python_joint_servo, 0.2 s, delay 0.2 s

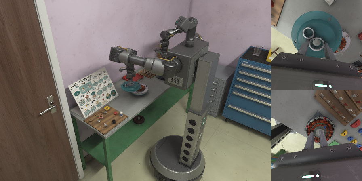R joints 107 53 -120 117 -71 2 -75, 448 -368 184, 0 1 -100, 73 -68 -1, 19. L joints 99 21 -111 109 -70 3 21, 479 150 168, -1 0 -100, 41 -91 -1, 49. Torso joints 806. Base. Camera -487 1381 1121, 50 -67 -55, -80 -59 0
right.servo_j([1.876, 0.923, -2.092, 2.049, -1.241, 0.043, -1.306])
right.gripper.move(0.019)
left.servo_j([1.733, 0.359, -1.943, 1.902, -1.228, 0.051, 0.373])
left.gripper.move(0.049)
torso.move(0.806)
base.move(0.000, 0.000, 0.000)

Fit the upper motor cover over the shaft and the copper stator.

right.servo_j([1.874, 0.923, -2.092, 2.050, -1.240, 0.040, -1.305])
left.servo_j([1.760, 0.275, -1.932, 1.862, -1.224, 0.095, 0.855])
left.gripper.move(0.040)
torso.move(0.807)
